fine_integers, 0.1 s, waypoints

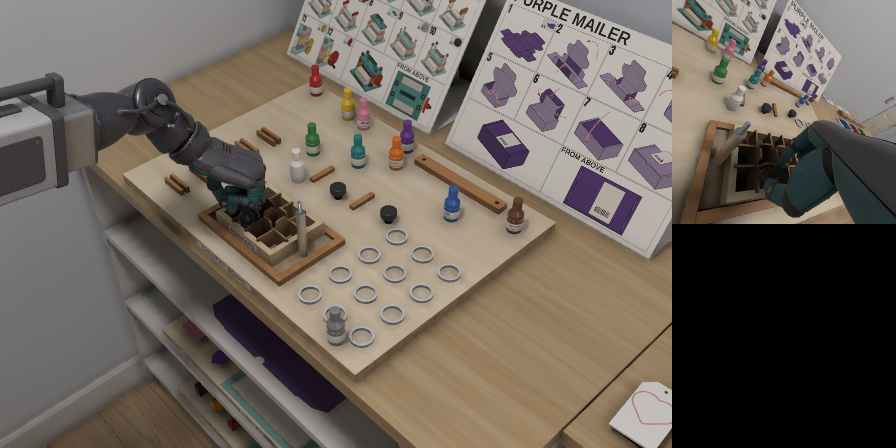R 615 176 86, 1 -4 -100, 95 -31 2, 3, tips 21 29 122, 21 65 123, 5 29 74, -9 31 82, -18 33 72. Base. Camera 372 -724 868, 30 68 -67, 91 -42 -3
61495,17643,8592,25111,18200,-223,295,2100,2899,12207,2082,6509,12267,513,2879,7423,-876,3109,8159,-1821,3313,7216,0,0,0

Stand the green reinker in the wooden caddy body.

61508,17688,8691,25194,18262,-277,334,2157,2878,12165,2145,6498,12229,513,2859,7487,-896,3119,8129,-1831,3305,7242,-37,24,0
